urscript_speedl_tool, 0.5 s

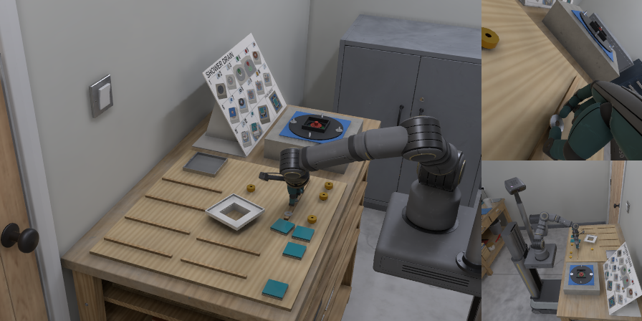R 167 925 1370, 0 100 2, 35 -2 94, 9, tips 15 24 90, 15 53 92, 5 38 54. Base. Camera 947, 1 50 86, 100 -2 0

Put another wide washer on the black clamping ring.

speedl(in_tool([0.018, 0.126, -0.061, 0.00, -0.01, 0.32]), a=5)
rq_move(255)
set_thumb([0.000, 0.000, 0.000])
set_index([0.000, 0.000, 0.000])
set_middle([0.000, 0.000, 0.000])
set_base([0.000, 0.000, 0.000])
